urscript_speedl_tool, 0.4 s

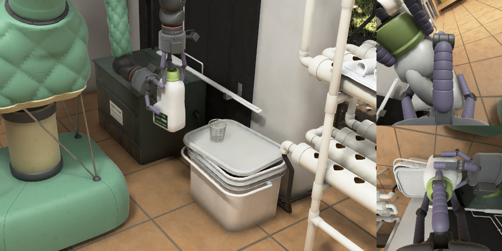R -41 673 1535, 0 100 0, -96 0 27, 53. L -51 749 1522, 67 17 -72, -73 -3 -68, 102. Camera 1187, 1 49 87, 100 -2 0

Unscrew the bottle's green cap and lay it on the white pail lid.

speedl(in_tool([0.000, 0.000, 0.000, 0.00, 0.00, 0.00]), a=5) # right
rq_move(148) # right
speedl(in_tool([-0.001, 0.001, 0.005, 0.00, 0.00, 0.00]), a=5) # left
rq_move(0) # left
